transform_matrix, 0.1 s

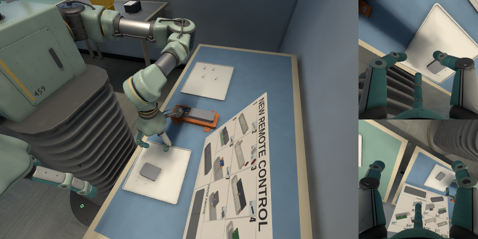R 374 -255 293, 0 0 -100, 0 100 0, 142, tips 0 -82 147, 71 41 147, -71 41 147. L 403 39 74, 0 0 -100, 95 -32 0, 60, tips 0 43 146, 31 -18 146, -31 -18 146. Base. Camera 647 -253 598, -30 59 -75, 92 39 -6
right matrix: -1.000 0.000 -0.002 0.374 0.000 1.000 0.001 -0.255 0.002 0.001 -1.000 0.293; gripper: 0.142; thumb: 0.000 -0.082 0.147; index: 0.071 0.041 0.147; middle: -0.071 0.041 0.147
left matrix: 0.317 0.948 -0.002 0.403 0.948 -0.317 0.005 0.039 0.004 -0.004 -1.000 0.074; gripper: 0.060; thumb: 0.000 0.043 0.146; index: 0.031 -0.018 0.146; middle: -0.031 -0.018 0.146
base: 0.000 0.000 0.000

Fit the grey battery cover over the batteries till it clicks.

right matrix: -1.000 0.000 -0.002 0.374 0.000 1.000 0.002 -0.255 0.002 0.002 -1.000 0.293
left matrix: 0.642 0.766 -0.008 0.400 0.766 -0.642 0.001 0.001 -0.005 -0.007 -1.000 0.066; gripper: 0.061; thumb: 0.000 0.041 0.147; index: 0.036 -0.021 0.147; middle: -0.036 -0.021 0.147
